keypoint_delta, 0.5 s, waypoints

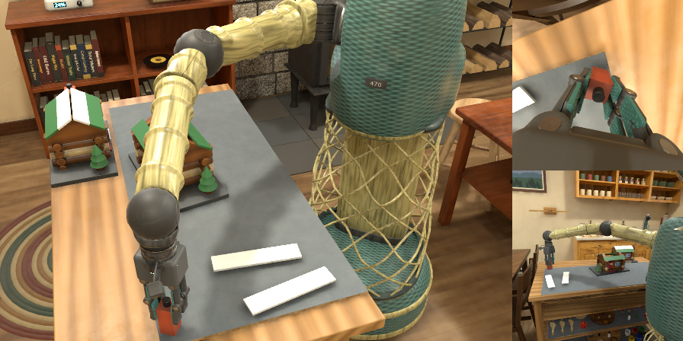R -173 783 667, 0 100 0, -96 0 27, 31. Base. Camera 851, 0 57 82, 100 1 0

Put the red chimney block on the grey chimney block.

R489441556491500502510500496 B500500500
